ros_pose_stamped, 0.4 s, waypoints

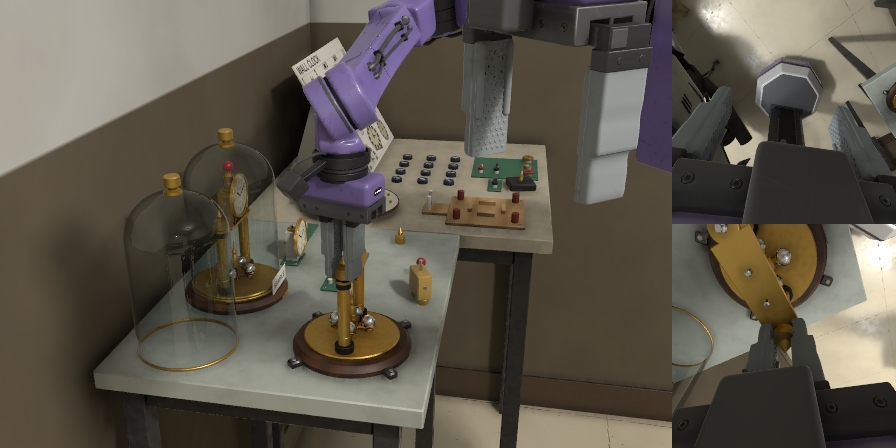R 451 -308 144, 0 0 -100, -57 82 0, 17. L 531 125 414, 0 0 -100, 0 -100 0, 94. Base. Camera 836 473 551, -40 -84 -37, -90 44 -2
right_pose: {position: {x: 0.4508, y: -0.3083, z: 0.1438}, orientation: {x: 0.296, y: -0.955, z: 0.001, w: 0.002}}
right_gripper: {position: 0.0175}
left_pose: {position: {x: 0.5312, y: 0.1250, z: 0.4142}, orientation: {x: -1.000, y: 0.000, z: 0.000, w: 0.000}}
left_gripper: {position: 0.0940}
base: {forward: 0.0000, left: 0.0000, turn_left: 0.000}

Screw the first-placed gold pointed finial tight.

right_pose: {position: {x: 0.4508, y: -0.3083, z: 0.1436}, orientation: {x: -0.235, y: -0.972, z: -0.001, w: 0.002}}
right_gripper: {position: 0.0000}
left_pose: {position: {x: 0.5311, y: 0.1253, z: 0.4141}, orientation: {x: -1.000, y: 0.000, z: 0.000, w: 0.000}}
